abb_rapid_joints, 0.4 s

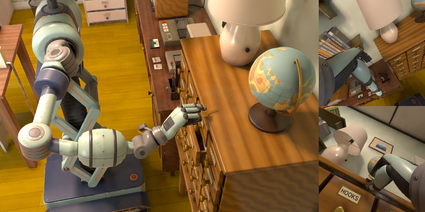R joints 102 108 -113 105 -117 -34 -158, 496 -554 1210, 95 17 -27, 27 4 96, 19, tips 15 23 125, 15 70 126, 6 44 74, -10 40 66. L joints 147 9 -86 88 109 -98 81, 378 -67 1436, 0 0 -100, -100 0 0, 96, tips 15 12 123, 21 -106 124, 4 -106 125, -13 -107 122. Torso joints 463. Camera 242 -1249 1994, 12 69 -71, 98 -20 -3
T_ROB_R: MoveAbsJ [102.4,108.5,-113.1,105.1,-116.8,-34.1,-158.1], vmax, fine, tool0;
T_ROB_R: g_MoveTo 18.6;
T_ROB_R: Set_thumb [14.8,23.2,124.6];
T_ROB_R: Set_index [15.0,70.0,125.6];
T_ROB_R: Set_middle [6.2,43.6,74.5];
T_ROB_R: Set_ring [-10.1,40.3,66.0];
T_ROB_L: MoveAbsJ [147.4,8.6,-85.6,87.7,109.3,-97.9,81.1], vmax, fine, tool0;
T_ROB_L: g_MoveTo 96.0;
T_ROB_L: Set_thumb [15.0,12.0,123.1];
T_ROB_L: Set_index [21.1,-105.6,124.2];
T_ROB_L: Set_middle [4.0,-106.2,125.3];
T_ROB_L: Set_ring [-12.6,-106.9,121.5];
Set_torso [463.4];

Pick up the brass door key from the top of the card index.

T_ROB_R: MoveAbsJ [105.1,107.2,-118.0,102.8,-116.1,-41.0,-159.6], vmax, fine, tool0;
T_ROB_R: g_MoveTo 18.9;
T_ROB_R: Set_thumb [14.8,22.8,124.6];
T_ROB_R: Set_index [15.0,70.1,125.8];
T_ROB_R: Set_middle [6.1,43.6,74.0];
T_ROB_R: Set_ring [-10.1,40.3,65.6];
